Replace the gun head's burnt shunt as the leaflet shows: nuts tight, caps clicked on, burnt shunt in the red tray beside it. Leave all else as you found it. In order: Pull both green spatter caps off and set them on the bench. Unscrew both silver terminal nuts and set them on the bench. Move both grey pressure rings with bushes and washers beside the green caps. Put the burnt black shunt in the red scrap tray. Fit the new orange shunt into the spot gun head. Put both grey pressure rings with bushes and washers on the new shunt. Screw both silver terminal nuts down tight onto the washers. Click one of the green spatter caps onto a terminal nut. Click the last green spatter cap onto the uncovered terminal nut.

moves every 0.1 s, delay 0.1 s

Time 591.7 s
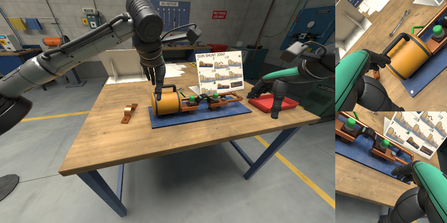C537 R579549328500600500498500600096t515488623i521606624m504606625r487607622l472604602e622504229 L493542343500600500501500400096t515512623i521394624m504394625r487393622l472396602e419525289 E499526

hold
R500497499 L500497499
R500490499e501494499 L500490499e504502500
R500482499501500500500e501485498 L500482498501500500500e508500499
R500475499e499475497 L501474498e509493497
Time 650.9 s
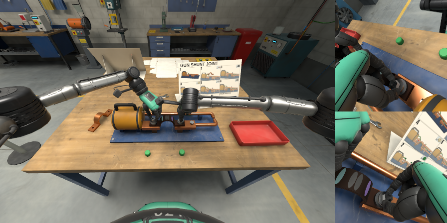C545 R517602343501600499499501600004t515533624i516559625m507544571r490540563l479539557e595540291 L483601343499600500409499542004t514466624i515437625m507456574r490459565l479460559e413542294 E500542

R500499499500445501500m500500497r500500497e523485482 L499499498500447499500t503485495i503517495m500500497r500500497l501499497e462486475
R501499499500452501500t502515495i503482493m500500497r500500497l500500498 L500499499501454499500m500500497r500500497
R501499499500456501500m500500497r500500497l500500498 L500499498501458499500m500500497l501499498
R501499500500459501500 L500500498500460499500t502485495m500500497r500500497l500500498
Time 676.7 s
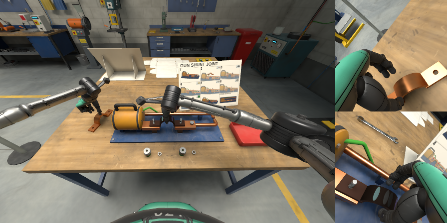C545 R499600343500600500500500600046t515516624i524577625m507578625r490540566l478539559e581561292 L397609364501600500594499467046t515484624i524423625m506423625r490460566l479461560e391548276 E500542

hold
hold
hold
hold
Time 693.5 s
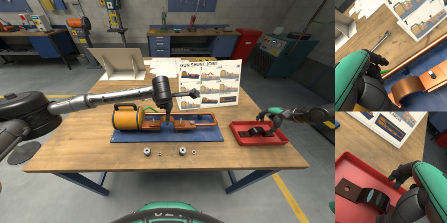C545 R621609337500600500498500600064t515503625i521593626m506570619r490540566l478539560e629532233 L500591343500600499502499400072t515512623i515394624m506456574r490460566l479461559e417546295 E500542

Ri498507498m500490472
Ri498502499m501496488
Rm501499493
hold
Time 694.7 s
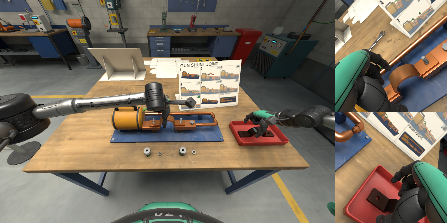C545 R599609332500600500483500599046t515506625i515590626m506544575r490540566l478539560e629532232 L498592335500600500489500401047t515496624i515412625m506456574r490460566l479461559e410546292 E500542

R432500482500485501500t500504500i500489500 L484512469500516499500t500493500i500506500r500500499
R432500482499484500500t500502500i500496500 L481516472500518499500t499500500i500502500r500501500
R431501482499484500500i500499500 L480519475499519499500t500498500i500504500r500501500
R431502483500484500500t501510499i501491499m500500498r500500499l501500499 L479522479499520500500t500495500i500506500r500500499
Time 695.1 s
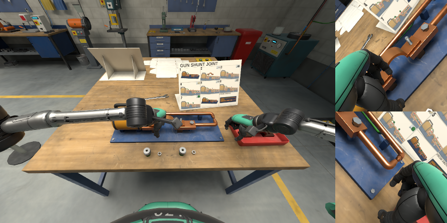C545 R572609324500600500463500593032t515514624i515579626m506544575r490540566l478539560e629535236 L492597323500600501467501406034t515487625i515420625m506456574r490460566l479461559e398548283 E500542

R432504483500484501500t500499500i500499500m500500499r501500500l501500500 L478524483500520500500t501484498i501516498m500500497r500500498l500500498
R432506483500485501500t501509499i501490499m500500499r500500499l501500499e488528533 L479524486500517499500t500499500i500499500m501500500r500499500l500500501
R433508483499487500500t500497500i500503500m500500501r500500501l500500501e484531537 L481522489500514499500i500495500m500500501r500500501l500500501
R436508484500488500500e479532537 L484519490499512500500
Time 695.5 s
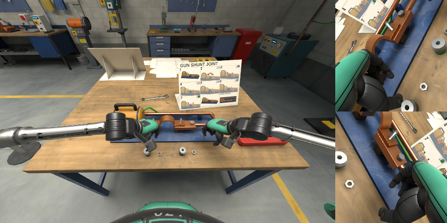C545 R545610317500600500444500583026t515518624i515575625m506544573r490540566l479539559e626546247 L483606315500600501443501418019t516478624i516430625m506456572r490460565l479461558e387548271 E500542

R442509485500488500500e477531533 L486516493500510500500
R455508488500490500500e479524526 L489512494500507499500
R468506491500493500500t500499500 L492509496500505499500
R483503495 L496505497
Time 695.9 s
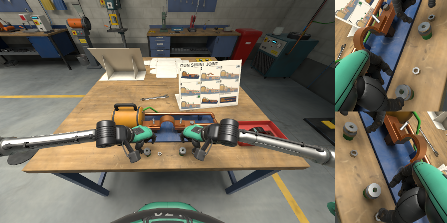C545 R522614311501600500431501573029t515517624i515577625m506544574r490540566l479539560e617558261 L477613312500600501432501427030t515484625i515422625m506456574r490460566l479461560e382547264 E500542

R494501498500499501500
hold
hold
hold
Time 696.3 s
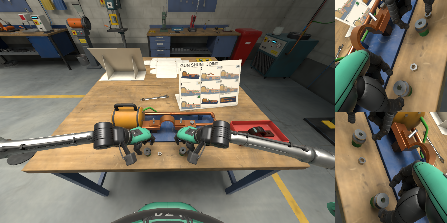C545 R517615310500600500429500571029t515516624i515577625m506544574r490540566l479539560e614560263 L476615311501600501430501429030t515484625i515422625m506456574r490460566l479461560e382546262 E500542

hold
hold
R500500501
hold
hold
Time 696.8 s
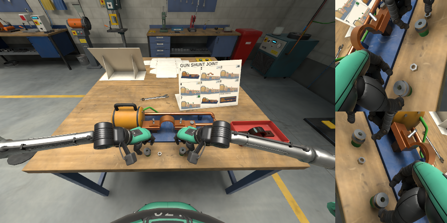C545 R517615310500600500429500571029t515516624i515577625m506544574r490540566l479539560e615560263 L476615311501600501430501429030t515484625i515422625m506456574r490460566l479461560e382546263 E500542

hold
R501509499t500503500i500498500l500500499 L500509499t500496499i500502500
R502518499t500507500i500494500m500500498r500500498l500500498 L500518499t500492499i500506500m500500499r500500499l500500499
R501522499t500502500i500498500m500500501r500500499l500500499 L500521499t500497500i500501500m501500500r499500500l501500500
R500518500t500498500i500501500m500500501 L500517500t500502500m500500501e503503504
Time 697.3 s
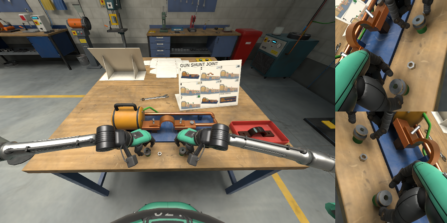C545 R518619310500600500429500571023t515520624i515574625m506544573r490540565l478539559e614561263 L476619311501600500430501429023t515479624i515425625m506456574r490460566l479461559e382548263 E500542

R500510500m500500501r500500501l500500501 L500510500m500500501e502501503
L500504500500501500500t500503500
R500500500
hold
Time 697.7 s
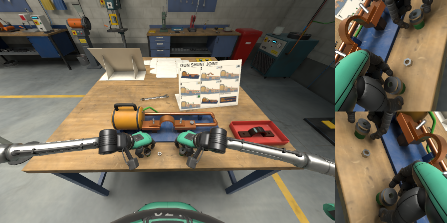C545 R517623310500600500429500571028t515517624i515576625m506544574r490540566l478539560e614563262 L476623311501600500430501429027t515482624i515423625m506456575r490460566l479461560e383549264 E500542

Lr501500500
Rt500505500i500496500 Lt500495500i500504500
hold
Rt500505500i500496500 Li500504500
Rt500504500i500496500 Lt500496500i500504500
Rt500504500i500496500 Li500504500
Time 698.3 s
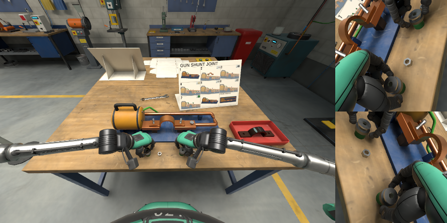C545 R517623310500600500429500571021t515522624i515572625m506543574r490540566l478539560e614563262 L476623311501600500429501429021t515478624i515427625m506456575r491460566l479461560e383549264 E500542

Ri500496500 Lt500497500i500504500
Rt500499500i500496500 Lt500497500i500504500
Rt500502500i500497500 Lt500499500i500501500
Rt500508498i500493498m500500498r500500498l501500498 Lt500494499i500505499m500500498r499500499l500500499
Rt501514497i501489497m500500497r500500497 Lt501490498i501510498m500500497r500500497l500500497
R500494500m500500497l501500497 L500494500t501488497i501512497m500500497
R500485501t501513497i502488497m500500497r500500497 L500485501t501487497i501513497m500500497r500500497l501500497
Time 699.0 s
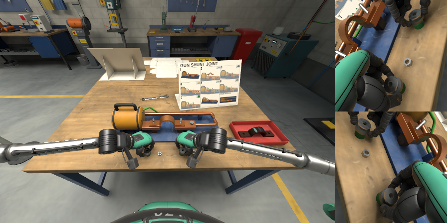C545 R517623310500600500429500571016t515525624i515568625m506544572r490540564l479539558e614563262 L476623311501600500429501429016t515475624i515431625m506456573r490460565l479461558e383549264 E500542

R500475507m500500497r500500497l501500498 L501475507m500500497r500500497l501500497
R500468516m500500497r500500497l501500498 L503468516m500500497
R499465524m500500497r500500497l500500498 L505464525m500500497r500500497l500500498
R499463530 L506463530i502512497m500500497r500500497l500500498
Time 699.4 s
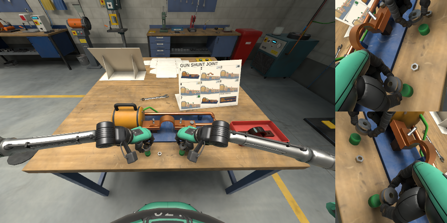C545 R518614313500600500429500571016t515525624i516568625m506544569r490540561l479539555e614560264 L477614314501600500430501429016t515475624i515432625m506456569r491460561l479461555e382546265 E500542

R499465534m500500497r500501497l500500498 L507465534500500501500
R499467537e490487521 L507467537m500500497r499499498l500499498
R499471539m500500497r500501498l500501498 L507471539
R499476540 L507476540
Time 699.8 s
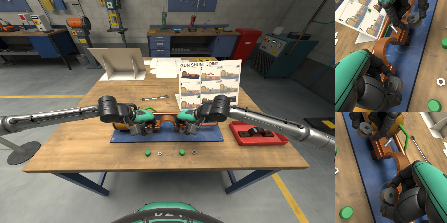C545 R517601326500600500429500571016t515525624i516568625m506544565r490541558l479540553e611556271 L479600327500600500429500429016t515475624i515432625m507456566r490460558l479461553e386542272 E500542

R500483536 L507483536m500499498r500499499l500499499e516494520
R500488529m500501499r499501499l500501499 L505489529501499500500e514495516
R500494518 L503493519e509496510
R499497508 L502496508r500499499l500499499
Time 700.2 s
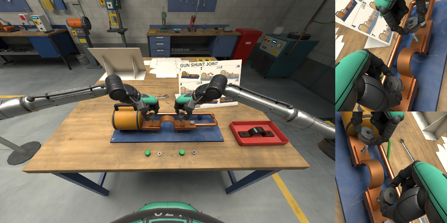C545 R517593340500600499429501570016t515525624i516568625m506544563r490541557l478541552e606553278 L482593341500600500430500429016t515475624i515432625m507455563r490459557l478459551e392539279 E500542

R500499501
L500500499
Lt500487497r500498499
R500501500 L500501500
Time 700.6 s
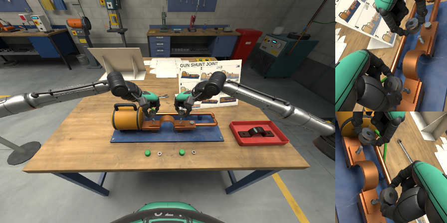C545 R517593343500600500429500571016t515525624i516568625m506545563r490542556l478541551e605553280 L483592343500600500430500429016t515475624i515432625m507455563r490458556l478458551e393539281 E500542

R500508500 L500508500
R500516499 L500516500
R500520499 L500520499
R500518500 L500518499
